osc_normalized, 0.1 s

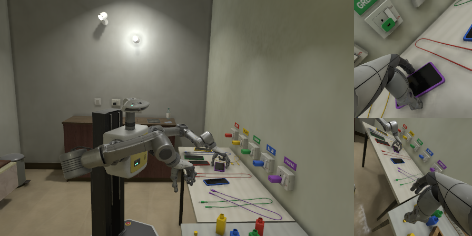R 539 -369 203, 5 8 -100, 50 86 9, 66, tips 12 10 134, 26 91 136, 7 92 135, -11 43 71. L 577 393 15, 2 0 -100, -99 -17 -2, 85, tips 10 1 133, 25 -98 135, 7 -101 135, -11 -44 71. Base. Camera 830 -1291 690, -33 92 -19, 94 35 4

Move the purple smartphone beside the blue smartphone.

[0.000, 0.000, 0.000, 0.000, 0.000, 0.000, -0.26, 0.000, 0.000, 0.000, 0.000, 0.000, 0.000, 0.000, 0.000, 0.000, 0.000, 0.000, 0.000, 0.000, 0.000, 0.000, 0.000, 0.000, 0.000, -0.42, 0.000, 0.000, 0.000, 0.000, 0.012, 0.000, 0.000, 0.000, 0.000, 0.000, 0.000, 0.000, 0.000, 0.000, 0.000]
